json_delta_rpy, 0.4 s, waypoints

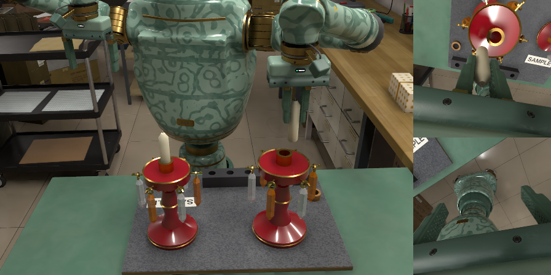R 383 -151 322, 0 0 -100, 0 -100 0, 110. L 500 367 293, -1 0 -100, 28 -96 0, 20. Base. Camera 1252 421 670, -83 -26 -50, -29 96 -3

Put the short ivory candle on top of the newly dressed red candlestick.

{"right": {"position": {"x": -0.1, "y": 0.2, "z": 0.0}}, "left": {"position": {"x": 29.5, "y": -10.7, "z": -5.6}, "rotation": {"roll": -0.3, "pitch": -0.5, "yaw": -0.4}, "grip": 0.11}, "base": {"forward": 0.0, "left": -0.1, "turn_left": 0.0}}
